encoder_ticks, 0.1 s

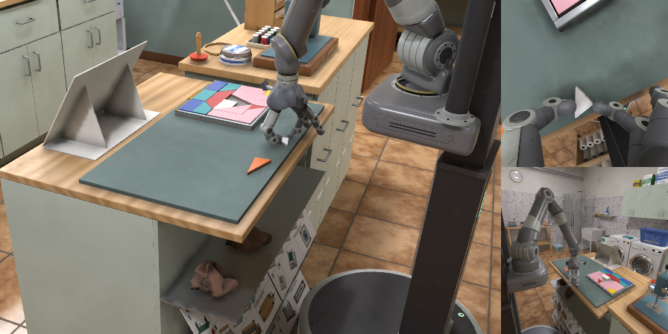R joints -57 35 -44 138 44 32 75, 395 86 23, -2 -4 -100, -41 -91 5, 24, tips 0 -25 158, 30 115 165, 0 23 160, -30 114 165. Torso joints 780. Base. Camera -215 1496 756, 40 -78 -48, -88 -48 5
1399,2445,1545,3614,2552,2413,2898,24,0,-25,158,30,115,165,0,23,160,-30,114,165,780,0,0,2048

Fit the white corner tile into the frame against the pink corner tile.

1395,2443,1540,3614,2547,2416,2902,21,0,-24,157,30,113,165,0,20,159,-30,113,166,780,0,0,2048
